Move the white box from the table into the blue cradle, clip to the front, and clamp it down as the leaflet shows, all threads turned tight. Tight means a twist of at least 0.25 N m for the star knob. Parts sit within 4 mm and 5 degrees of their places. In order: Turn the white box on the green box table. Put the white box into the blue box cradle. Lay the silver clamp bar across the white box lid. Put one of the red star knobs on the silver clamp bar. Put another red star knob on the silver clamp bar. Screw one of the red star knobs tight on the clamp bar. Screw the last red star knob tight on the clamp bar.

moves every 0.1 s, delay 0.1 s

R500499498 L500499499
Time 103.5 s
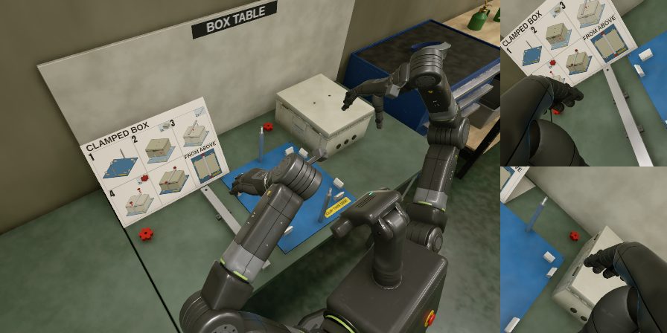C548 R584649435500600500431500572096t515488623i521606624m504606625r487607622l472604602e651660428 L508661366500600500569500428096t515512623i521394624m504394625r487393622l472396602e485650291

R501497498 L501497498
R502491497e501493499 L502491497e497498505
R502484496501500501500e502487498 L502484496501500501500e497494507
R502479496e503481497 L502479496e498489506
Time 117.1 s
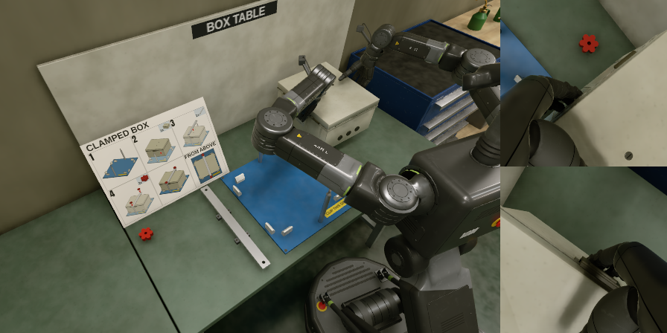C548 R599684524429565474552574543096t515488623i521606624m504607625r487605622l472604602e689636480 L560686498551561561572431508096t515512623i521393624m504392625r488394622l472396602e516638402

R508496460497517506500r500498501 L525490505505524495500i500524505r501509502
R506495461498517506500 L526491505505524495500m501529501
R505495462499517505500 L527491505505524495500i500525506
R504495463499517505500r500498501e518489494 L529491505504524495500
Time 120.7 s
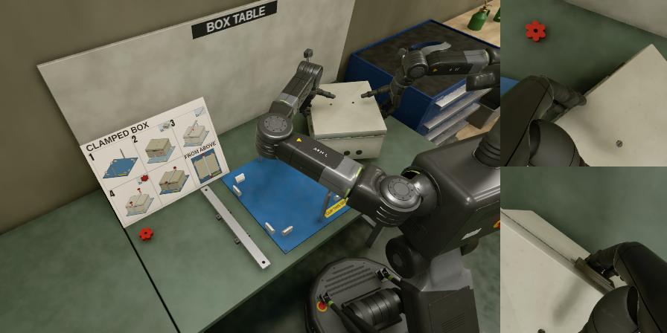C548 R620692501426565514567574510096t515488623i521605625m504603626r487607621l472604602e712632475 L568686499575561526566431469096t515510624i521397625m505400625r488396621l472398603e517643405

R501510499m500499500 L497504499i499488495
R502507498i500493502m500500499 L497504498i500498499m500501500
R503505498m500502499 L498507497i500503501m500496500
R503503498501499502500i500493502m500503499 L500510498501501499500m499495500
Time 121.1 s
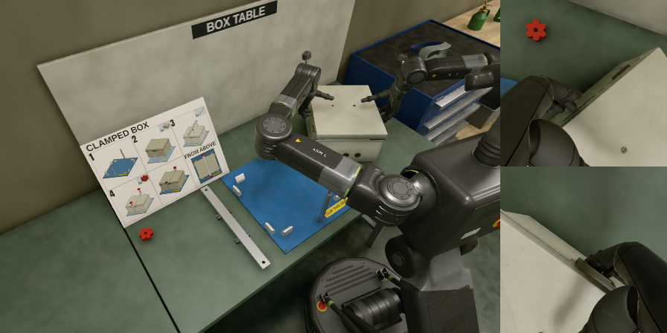C548 R621696501425565514566574511096t515488623i521605624m504603625r487607621l472604602e714634475 L567689499576560526565431469096t515510624i520397625m505401626r488396621l472398603e517645405

R503501498501498503500m500503500 L503511499502502498500m499495500
R503500498501498503500i499494502 L504512499502502497500
R503500498501498503500m500501500 L505512499502502497500
R504500498500499504500i499497501m500501500 L504512499502502497500
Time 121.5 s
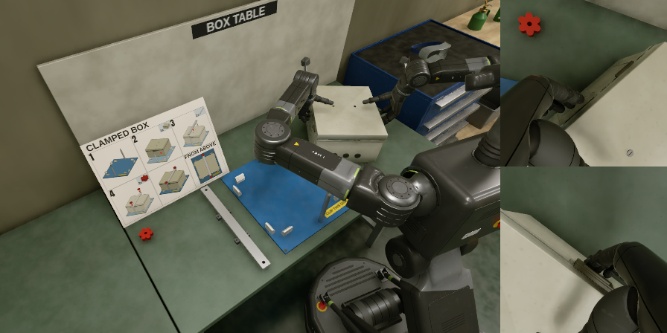C548 R622697501422561513563577513096t515488623i521602625m504606625r487607621l472604602e718636474 L569694499578557525562429466096t515510624i520399626m504396626r488396621l472398603e516649404

R504501497500499504500i499498501 L504511499502502497500
R503501498i499500500 L503507499501502497500
R502500499500499501500i500502500
Ri501504499 Li501498499
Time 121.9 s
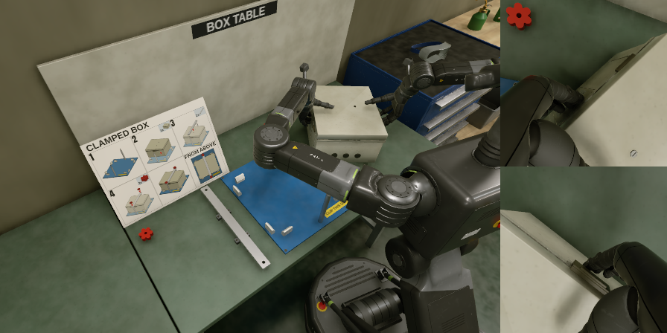C548 R623697501420558512560579514096t515488623i520600626m504606625r487607621l472604602e721637473 L570697499581554524559428463096t515510624i520398625m504396626r488396621l472398603e516652404

Ri501505499 Li501497499
hold
R499499499i500503499 L503499499i501496499
R495499500 L506499500
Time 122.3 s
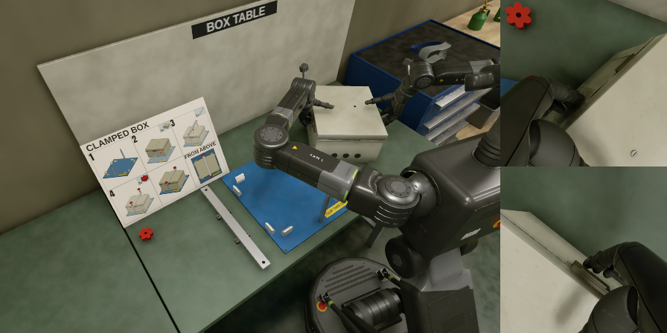C548 R623697501420558512559579514096t515488623i521605625m504606625r487607621l472604602e721637473 L570697499581554524559428463096t515510624i521396625m504396626r488396621l472398603e516652404

R490499500 L510499500e503496504
R486499501 L515499500500500500500
R484499501 L520499500i500501500
R482498501 L523500501i500503501m501505501
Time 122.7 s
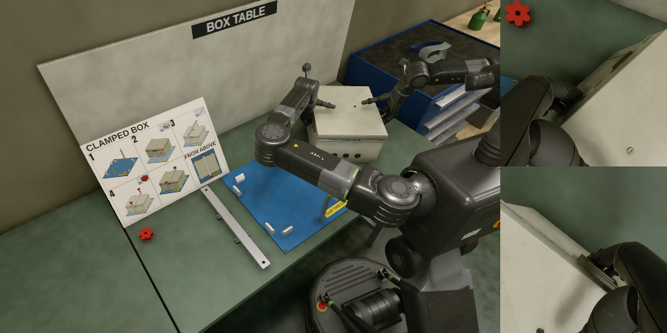C548 R620697501421560512561578513096t515488623i521611622m504610624r487608621l472604602e716637475 L572697499579556525561429464096t515510624i521390623m503390624r488393621l472398603e517650405

R481498501i501493503m500495502r500499501 L524500502i500506502m501508502r500503501
R485497500501500504500i501490504 L524500502500504496500i500510504m501512503r500506502
R491496496501503505500i501486505m500491503r500495502e498497500 L526499504500508495500i500513505m502515504r500508503
R500497489501508505500i501484506m500489503e507496497 L533499507501513494500i500516506m502518505r500511503
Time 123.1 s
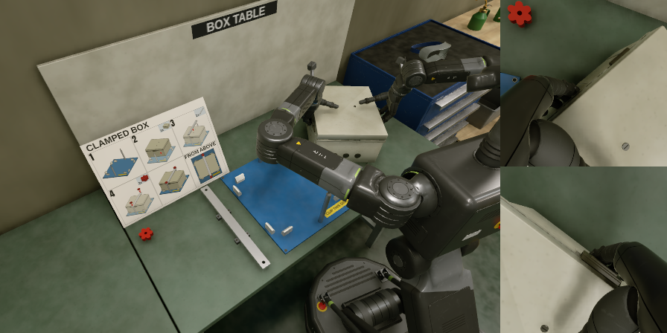C548 R619697501423562515564576511096t515488623i522615620m504614623r488612620l472604602e714635475 L574697499577559524563431465096t515510624i521386621m503386622r487389619l472398603e519649408

R507497482501512506500i500483507m500487504r500493502e510495495 L539499507501518493500i500518506m502520505r501512504
R507496477501514506500i499482507m499485504r499492503e510498496 L541499504501520493500i501520507m502522505r501513504
R502495474501515506500i498480507m499485504r499492503e501499499 L539498500500521493500i501521506m502523504r501513504
R496495474502515506500i498479507m498485503r499492502e495496501 L535498498500520492500i501522506m503524504r501514503
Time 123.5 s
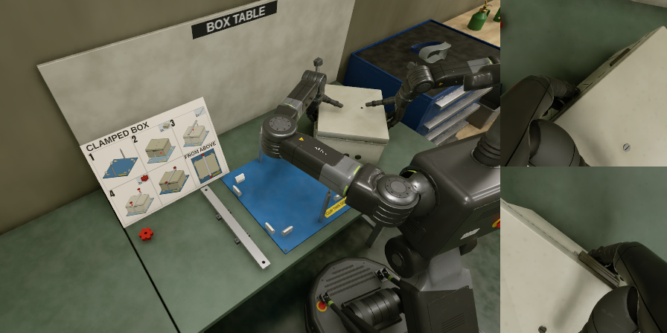C548 R626697494428563530565576498096t515488623i522613621m505612624r488609621l472604602e718633473 L581697502580559508555431453096t515510624i521389622m503388623r487391621l472398603e523650414

R491495475502515506500i498478507m499484503r499492502e490494503 L531498497500520492500i501523506m503525504r501514503
R488495476502514506500i498477507m499483503r499492502e485495504 L530498496499520492500i500524506m503526503r501514503
R487494477502514506500i498477506m499484503e482496505 L532497495499521493500i500524506m502526503r501513503
R488494480503515506500i500476507m499484503e480497506 L533497494499520493500i500524506m502527503r501514503
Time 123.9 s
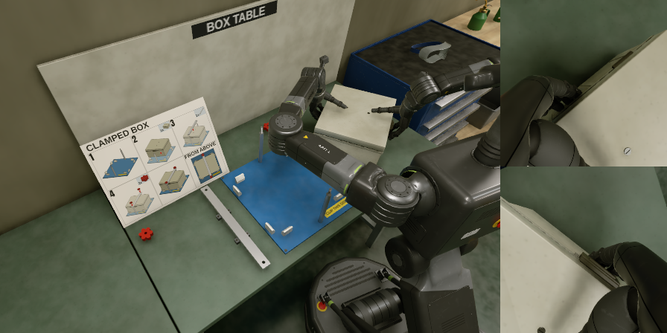C548 R628698483437563545564575484096t515488623i520610622m504609624r487607622l472604602e713631474 L585697503580559489543431442096t515510624i521392623m504391624r488394621l472398603e528653418

R488493481504515506500i500476506m499484503 L534497492499520493500i500524506m502527503
R487494482504515506500i500475506m500483503 L534497491498520493500i500524505m502527502
R487494485504514506500 L532496490498519494500i500524505m502527502
R487493491504511506500i501476506m500482503 L530496489498517494500i500523505m502526501r500511501
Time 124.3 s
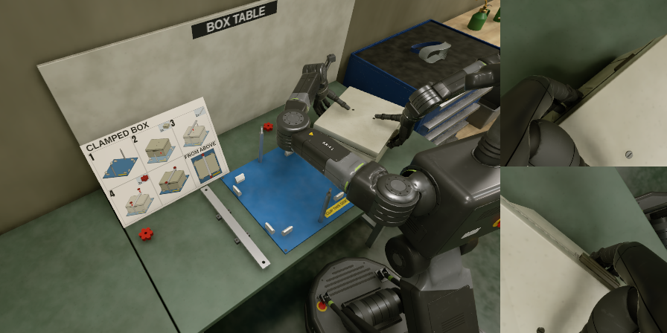C548 R628698473448563558559575470096t515488623i520609623m503609625r487606622l472604602e704629476 L591697503576558472529431434096t515510624i521397625m504395626r488398622l472398603e535654424

R487493498505507505500 L526496489497513494500m502525500
R488494503505503505500i502477506m501482503r501495501 Lm502525500
Ri502477506m501481503 L520496488r500508501
Ri502477506r501496501 Li499521504r500507501
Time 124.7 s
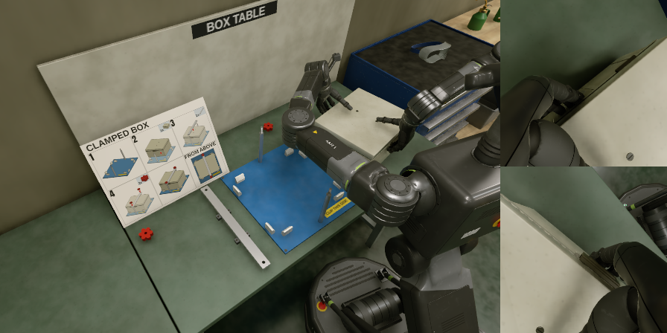C548 R628698470453563561557575466096t515488623i521610623m504608625r487606622l472604602e700628477 L593697502574558467523431432096t515510624i522397625m504396626r488399622l472398603e537654425

Ri501478506 Lr500506501
Ri501478506m500480503 L517496489i499520504r500505501
R491494508 L514496491
R495494504i501478506r500497501 L511496495i499520503r500504501
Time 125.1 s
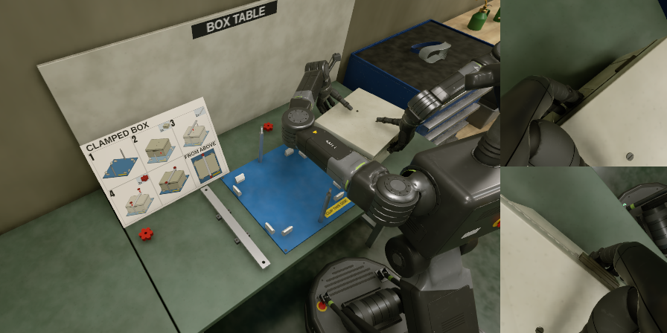C548 R628698470452563561556575466096t515488623i521609623m504608625r488605622l472604602e700628477 L593697503574558467523431432096t515510624i521398625m504396626r488399622l472398603e537654426

R502493498m500480503 L504496501
R509493492i501482504 L497495507r500502501
R513488488r500503499 L492489510i500514502m501519499r500497500
R513480486502500502500i501491502m500491500e512487493 L489480512i501508501m500511499r500494499
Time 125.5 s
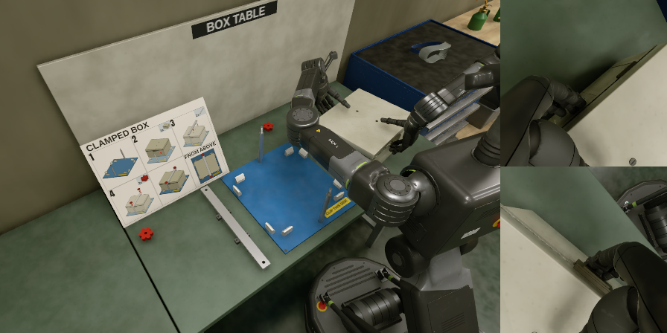C548 R632696466450560563554578469092t515488623i521598626m504592628r488604622l472604602e704628476 L591696506575555463519428433082t515510624i520412628m506415626r488401623l472398603e543654429

R509469489i501494501m500500499r500503499e512479490 L490470508i501501501m499502500
R505461493i500499500m500501499 L493463504i501487498m499485500r500497499
R503457497i499507498m500511499 L496457502i500484497m499480500
R502456497i499512497m500513498 L497455502i500488497m499483499
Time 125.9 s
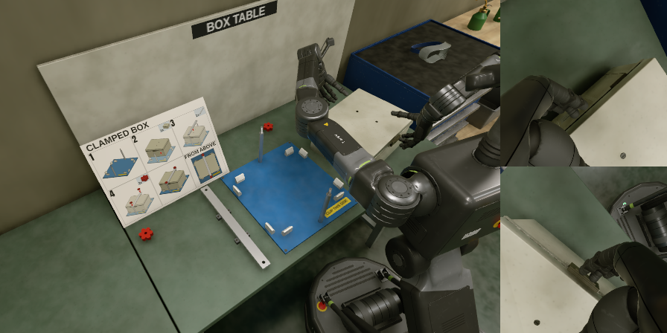C548 R635681463450559563553579469092t515488623i522594627m504595627r488606622l472604602e709619472 L588681509575554462518428433090t515510624i521405627m505405626r487396622l472398603e548647432

R502468498i499511497m500511498 L499462501i500492498
L500472499
R500497499i500503499 L499484498
R499499499 L499493499i500499500m500499500
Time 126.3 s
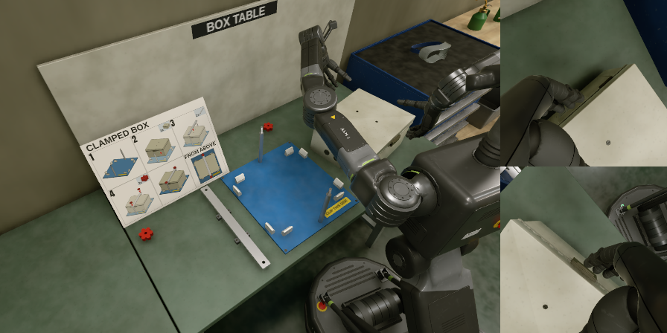C548 R635673463450559563553579469096t515488623i521605624m504606625r488606622l472604602e711616469 L587669509575554462518428433096t515510624i521397625m504397625r487396622l472398603e552641433

hold
hold
hold
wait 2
R498499499 L499499498e499496498
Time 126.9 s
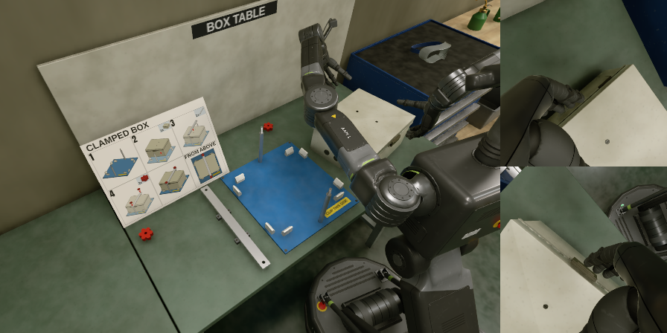C548 R635673463450559564553579469096t515488623i521606624m504606625r488606622l472604602e711616469 L587669510575554462518428433096t515510624i521398625m504396625r487396622l472398603e552641433

L498499497
hold
hold
hold
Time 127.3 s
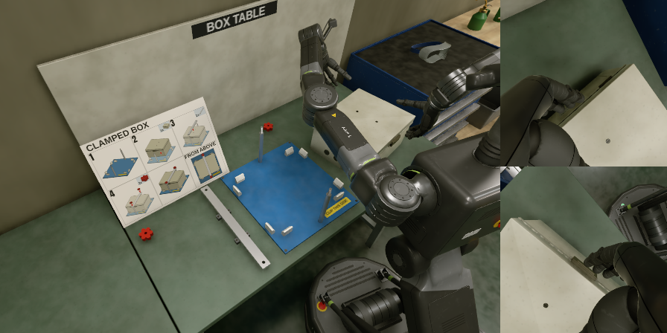C548 R635673463450559564553579469096t515488623i521606624m504606625r488606622l472604602e711615470 L587669509575554462518428433096t515510624i521398625m504396625r487396622l472398603e551640433

hold
B500499501
B497496509
B491489522
B485481536
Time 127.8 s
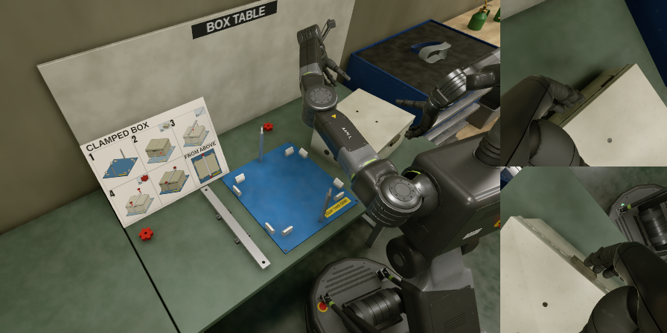C548 R634674462447559561555579472096t515488623i521606624m504606625r488606622l472604602e710615471 L584670506577553465520428434096t515510624i521398625m504396625r487396622l472398603e552640429

B481474549
B478468560
B475464567
B473462571
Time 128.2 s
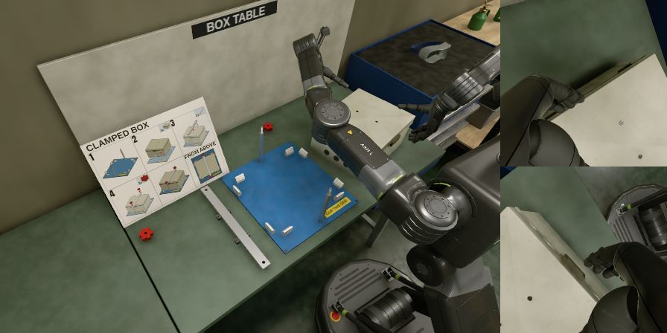C548 R635673457438558552558579481096t515488623i521606624m504606625r488606622l472604602e709615478 L579669492582554478531428438096t515510624i521398625m504396625r487396622l472398603e559639410

B473461573
B474462572
B476465566
B479470557
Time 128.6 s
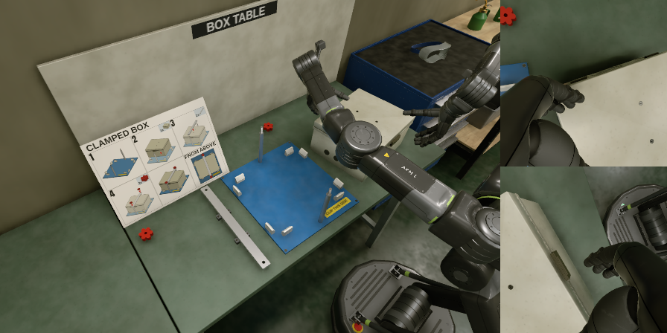C548 R638673451428559538561579494096t515488623i521606624m504606625r488606622l472604602e704616487 L575669473584554496543428446096t515510624i521398625m504396625r487396622l472398603e573640389

B483476545
B487483533
B493491518
hold
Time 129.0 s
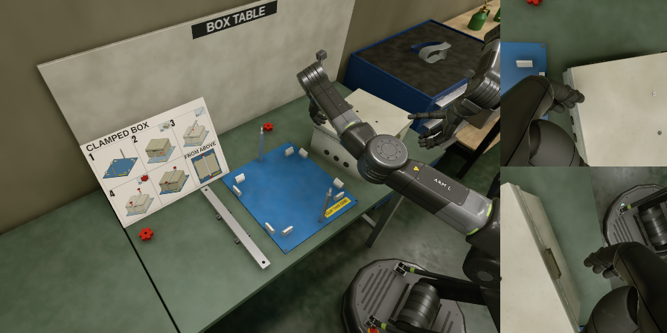C548 R639673448425558530561579500096t515488623i521606624m504606625r488606622l472604602e701615491 L575669464584554505549428451096t515510624i521398625m504396625r487396622l472398603e581640380

hold
hold
hold
hold
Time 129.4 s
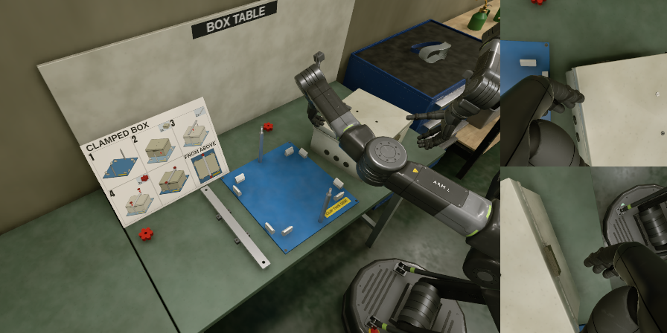C548 R638673448425559530562579500096t515488623i521606624m504606625r488606622l472604602e701615491 L574670464584553505548428451096t515510624i521398625m504396625r487396622l472398603e581640380

hold
hold
hold
hold
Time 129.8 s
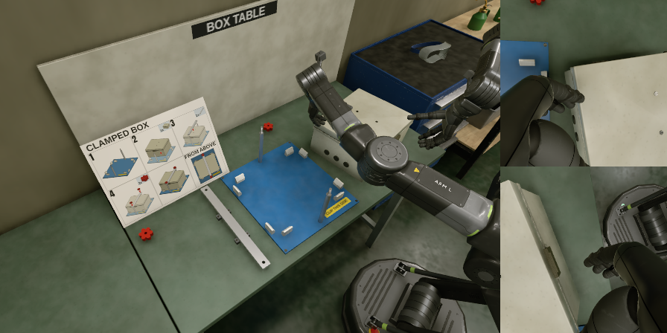C548 R639673448425559530561579500096t515488623i521606624m504606625r488606622l472604602e701615491 L574669464584554505549428451096t515510624i521398625m504396625r487396622l472398603e581640380

hold
hold
hold
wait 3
R501495508502495499500 L504500498500494501500t500502499i500496499m500497500r500497500l500498499
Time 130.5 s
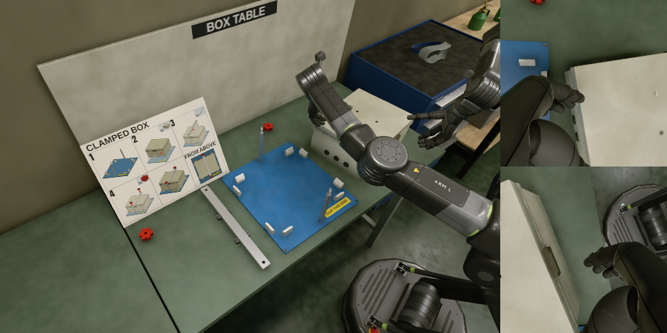C548 R639673448425559530561579500096t515488623i521606624m504606625r488606622l472604602e701615491 L574669464584554505549428451096t515510624i521398625m504396625r487396622l472398603e581640380

R501491520505489498500 L507501498500487503500
R500492537509482498500 L511502497501479504500m500498500
R500495550513477497500 L515502497501474505500t500501500
R501498560515473498500 L518503496500471505500
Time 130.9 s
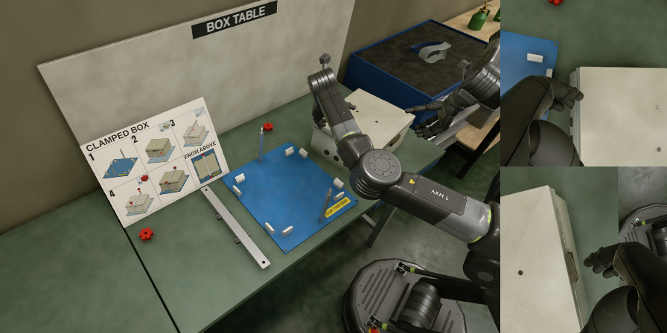C548 R638671461421558519561576523096t515488623i521606624m504606625r488606622l472604602e715622495 L578671464577558527564431466096t515512623i521394624m504394625r487393622l472396602e573640366

R501499564516472499500e559530505 L520503497500470505500e492484475
R500500566516471501500e559531499 L520504498499469505500e497478485
R500499565516471503500e553531494 L520504498498469505500
R500501565516471505500e550532491 L519504498498468505500
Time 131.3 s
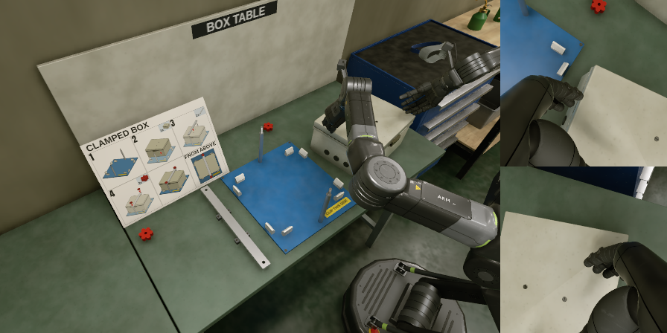C548 R638671488417556497542567561096t515488623i521606624m504606625r488606622l472604602e739635496 L585673465554564555577437498096t515512623i521394624m504394625r487393622l472396602e572632359

R500503563515472506500e540525489 L519504499497469504500
R500508549512478505500e528520492 L516504499497473503500
R500512530508486504500e516512494 L511502499498479503500
R499510511504494503500e508506497 L505501498499488502500
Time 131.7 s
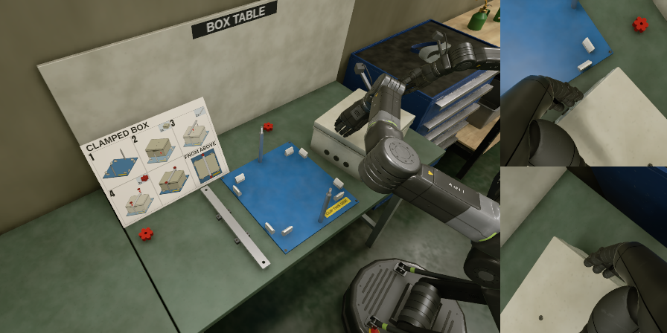C548 R638675508417552478514557581096t515488623i521606624m504606625r488606622l472604602e751643493 L591675466524568569575442531096t515512623i521394624m504394625r487393622l472396602e576624365

R499503502 L502500497
hold
hold
R500499499
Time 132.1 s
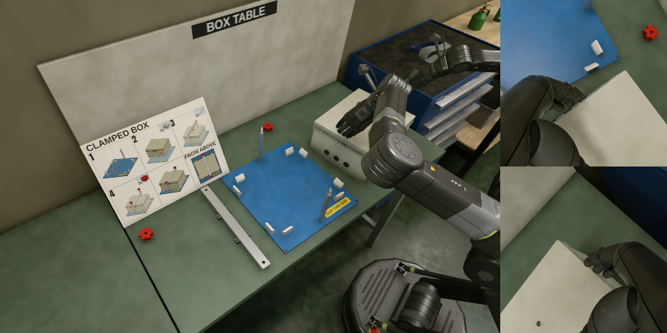C548 R638675508417551478513556582096t515488623i521606624m504606625r488606622l472604602e752644492 L590675465523569569575442533096t515512623i521394624m504394625r487393622l472396602e577623366

hold
hold
L500499499
L500499499
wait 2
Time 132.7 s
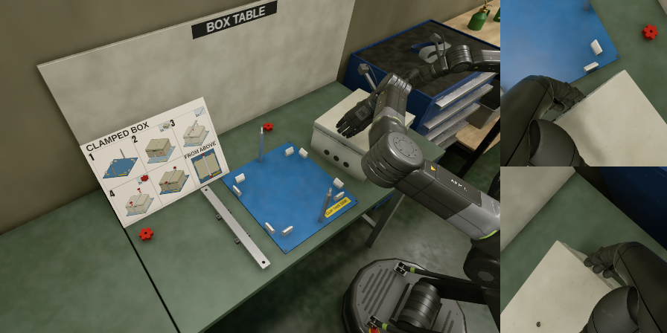C548 R638675509417551478513556581096t515488623i521606624m504606625r488606622l472604602e752644492 L591675466523569569575442533096t515512623i521394624m504394625r487393622l472396602e577623366

hold
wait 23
R500506497 L500506498
R500515497 L501515498
R500524496 L501525498
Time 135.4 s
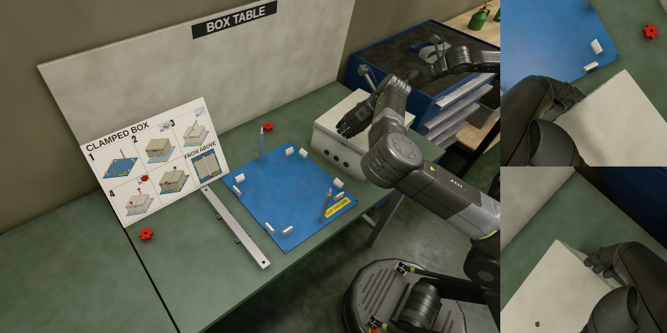C548 R638678508417551478513556582096t515488623i521606624m504606625r488606622l472604602e752644492 L591678465523569569575442533096t515512623i521394624m504394625r487393622l472396602e577625366

R500529496 L501530499
R500532496 L501532499
R500530497 L501529499
R500523498 L501523498
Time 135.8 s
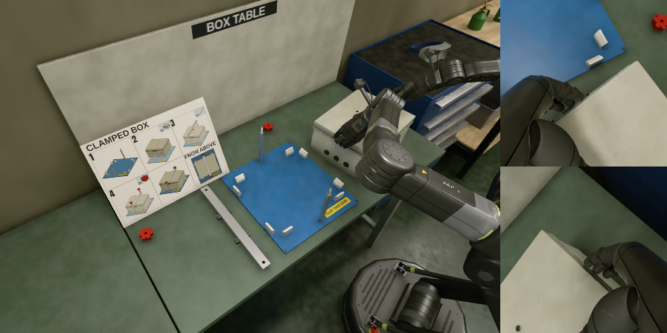C548 R637691507417551478513557581096t515488623i521606624m504606625r488606622l472604602e752647493 L591691466523569569575442533096t515512623i521394624m504394625r487393622l472396602e575632368

R500515498 L501516499
R500507498 L501507499
L500502498
L500499498
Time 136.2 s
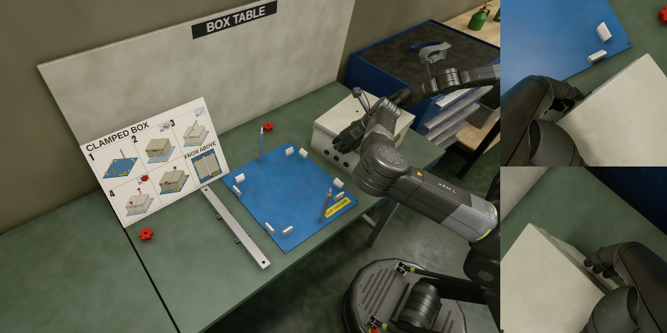C548 R637696507417551478513556582096t515488623i521606624m504606625r488606622l472604602e751648493 L591696466523569569575442533096t515512623i521394624m504394625r487393622l472396602e575634368

hold
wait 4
L499498498
hold
hold
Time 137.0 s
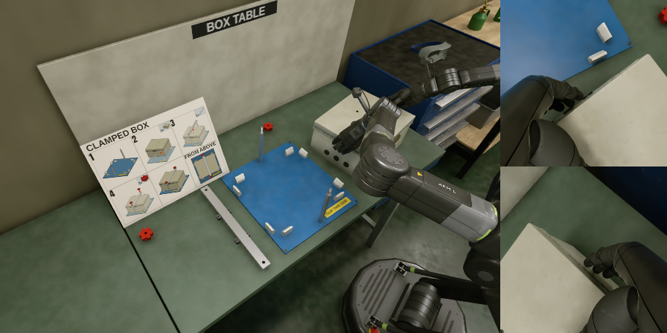C548 R637696507417551478513556581096t515488623i521606624m504606625r488606622l472604602e751648493 L591696465523569569575442533096t515512623i521394624m504394625r487393622l472396602e575634368

hold
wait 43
R496499495 L504499503e504498507
R492499491 L509499507e506497510
R488499487 L513499511e508497513
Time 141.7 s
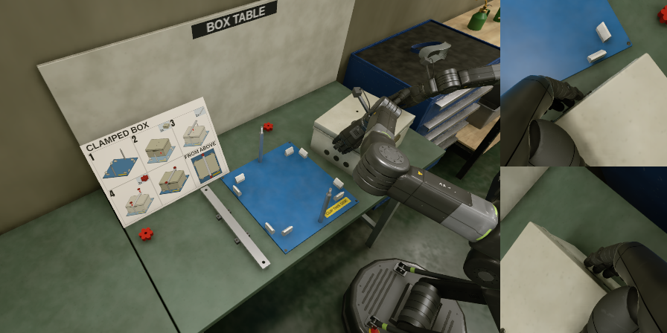C548 R636696506417551479514556582096t515488623i521609623m504608625r488606622l472604602e750647494 L593696467522569569575443533096t515512623i521390622m504391625r487393622l472396602e576634370

R486499485 L515499513i500503501
R485499484i500494502 L515500513i500507503m500504501
R485500485i500490504m500493502 L514501513i500512505m500509502r500505501
R486501487i499486505m500489503r500494502 L513501511i500516507m500512504r500508502
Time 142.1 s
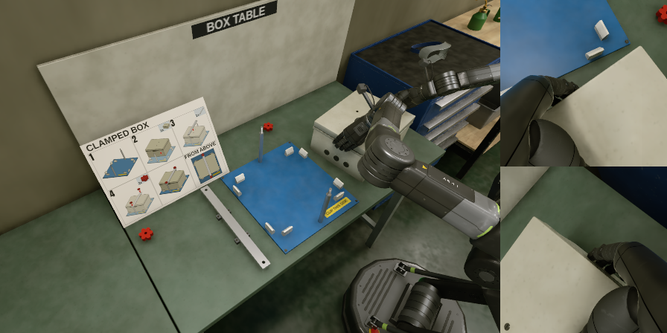C548 R634696504417554483518554582096t515488623i522617619m504616622r488613619l472604602e746646495 L595695469519572567576446537096t515512623i521382619m504384622r487386619l472395602e579633374

Ri499483507m500486504r499492503 Li500519508m500515504r500510503
Ri499480508m500484505r499490504 Li500522508m500517504r501512504
Ri500478508m500482505r500489504 Li500524509m500519505r501513504
Ri500476508m500481505r500488504 Li500525509m501520505r501513504
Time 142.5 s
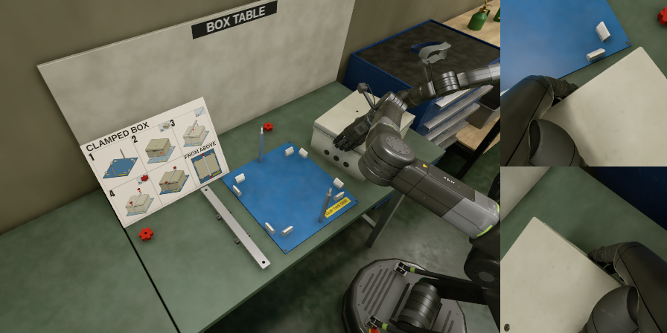C548 R634696504418555484519553583096t515488623i521615620m504614623r487612620l472604602e745646495 L594696469518572567576446538096t515512623i521385620m504386623r487389620l472395602e579633375

R487500487i500475508m501480504r500488503 L514500511i500526508m501520504r501513504
R485500485i499474508m501480504r500488503 L515500512i500527508m501521504r501513503
R485499485m501479504r500488503 L517498513505505495500i500527508m500521503r501513503
R485497484i500475507m500478504r500488503 L518496513i501528508m501521503
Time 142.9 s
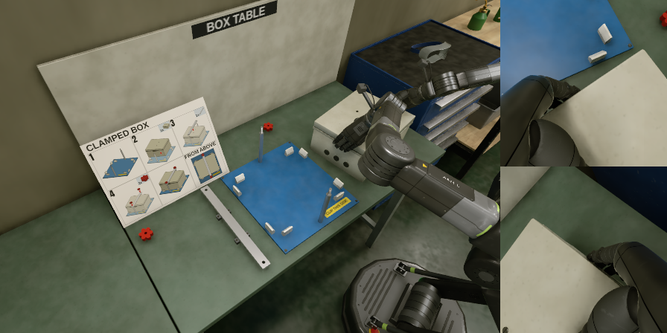C548 R634696504418555485521552583096t515488623i521613621m504612624r487609621l472604602e745646495 L593696469517573566576447539096t515512623i521388622m504389625r487392621l472395602e579633375

R485491484m500478503r500488503 L518490513i501529508
R485481483m501477503r500488503 L518481513i501530508m501522503r501512503
R485471483i500475507m501475503r500487503 L518471512i500532508m501523503r501513503
R486464481m502473504r501486504 L518465510i500533508m501524502
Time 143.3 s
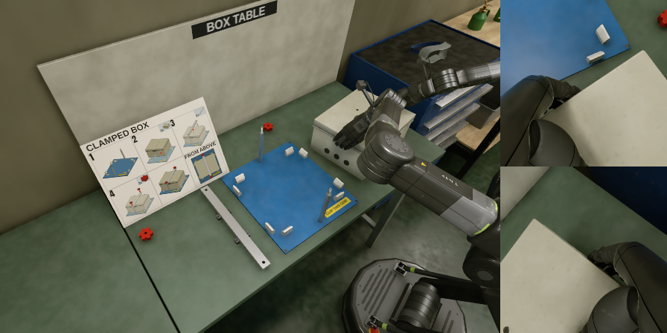C548 R634692505419556485522553582096t515488623i520614621m503613624r486610621l472604602e746645495 L593691470518573566575447539096t515512623i521389622m504390625r488392621l472396602e579630374

R501504496501500500500t500502501i501472508m502470503r501482503l500499501 L502505496500500500500i500534507
Rm503468502r502481503 Li500535507m501525502
Ri501477506m502472500 Lm500519501
R491492494499496505500m503480498 Li500523503m501513500r500498500
